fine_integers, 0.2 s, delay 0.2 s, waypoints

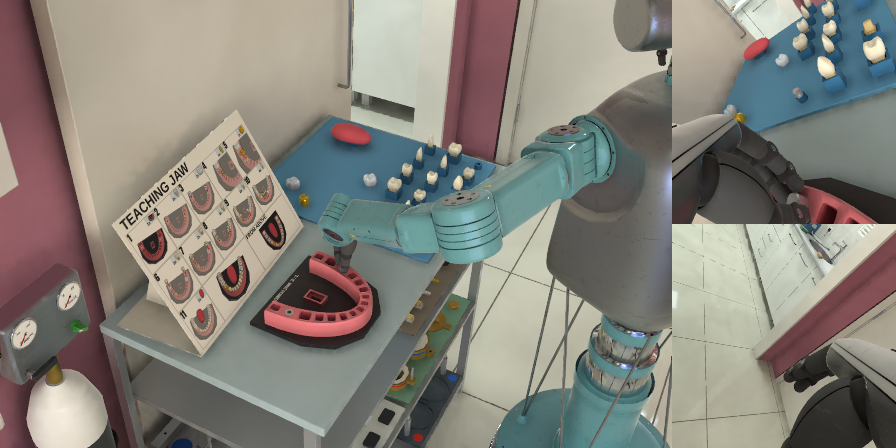R 400 -330 272, 0 0 -100, 98 -20 0, 96, tips 15 -12 123, 21 106 124, 4 106 125. L 297 542 63, 0 -1 -100, -92 40 0, 10, tips 15 -33 125, 24 -58 126, 6 -59 125. Base. Camera -745 1158 1133, 68 -39 -63, -49 -87 1
39996,-32965,27184,-24310,-19899,13,9600,1502,-1203,12307,2122,10563,12425,404,10632,12533,29748,54177,6310,17187,-26225,39,1022,1530,-3322,12491,2355,-5809,12569,614,-5879,12532,0,0,0

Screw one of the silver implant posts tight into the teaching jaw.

40044,-32948,27224,-24310,-19896,17,9600,1500,-1198,12309,2123,10560,12426,403,10630,12534,29808,54167,6306,15483,-27270,49,0,1579,-4108,12193,2316,-5522,12421,614,-5690,12383,-16,3,-3
